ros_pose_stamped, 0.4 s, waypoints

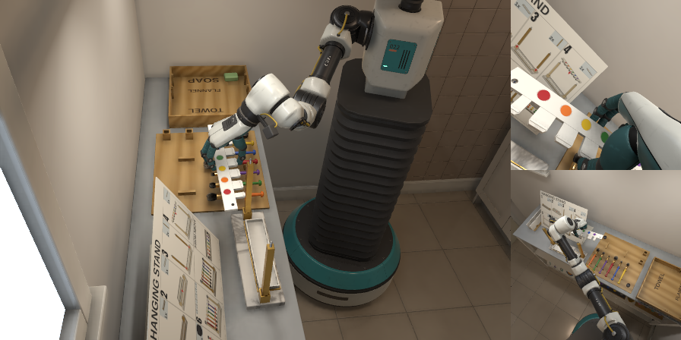R 601 -409 264, -7 -1 -100, 44 -90 -2, 51, tips 15 11 124, 24 77 126, 6 77 126, -10 42 56, -22 42 51. Base. Camera 1408 -177 1016, -72 -14 -68, -24 97 6
pose: {position: {x: 0.6013, y: -0.4090, z: 0.2638}, orientation: {x: -0.973, y: -0.227, z: 0.037, w: 0.002}}
gripper: {position: 0.0513}
thumb: {thumb_x: 0.0152, thumb_y: 0.0105, thumb_z: 0.1244}
index: {index_x: 0.0239, index_y: 0.0769, index_z: 0.1257}
middle: {middle_x: 0.0064, middle_y: 0.0766, middle_z: 0.1257}
ring: {ring_x: -0.0103, ring_y: 0.0420, ring_z: 0.0564}
little: {little_x: -0.0218, little_y: 0.0416, little_z: 0.0511}
base: {forward: 0.0000, left: 0.0000, turn_left: 0.000}

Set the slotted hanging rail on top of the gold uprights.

pose: {position: {x: 0.6723, y: -0.2803, z: 0.2964}, orientation: {x: -0.979, y: -0.203, z: -0.003, w: 0.002}}
gripper: {position: 0.0368}
thumb: {thumb_x: 0.0153, thumb_y: 0.0250, thumb_z: 0.1234}
index: {index_x: 0.0234, index_y: 0.0710, index_z: 0.1249}
middle: {middle_x: 0.0061, middle_y: 0.0686, middle_z: 0.1240}
ring: {ring_x: -0.0106, ring_y: 0.0422, ring_z: 0.0561}
little: {little_x: -0.0211, little_y: 0.0408, little_z: 0.0517}
